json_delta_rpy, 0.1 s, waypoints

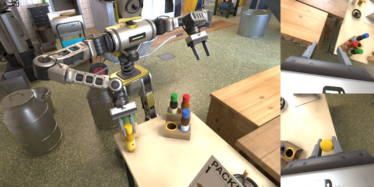R 455 -329 133, 55 -15 -82, -26 -97 0, 32. L 410 209 292, 61 -5 -79, -9 -100 0, 66. Base. Camera 898 -568 696, -66 47 -59, 61 79 -7

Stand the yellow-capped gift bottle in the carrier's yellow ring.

{"right": {"position": {"x": 0.0, "y": 0.0, "z": 40.0}, "rotation": {"roll": 0.1, "pitch": -0.1, "yaw": 0.0}, "grip": 0.00}, "left": {"rotation": {"roll": -0.3, "pitch": 0.0, "yaw": -0.4}}, "base": {"forward": 0.2, "left": 0.0, "turn_left": 0.0}}
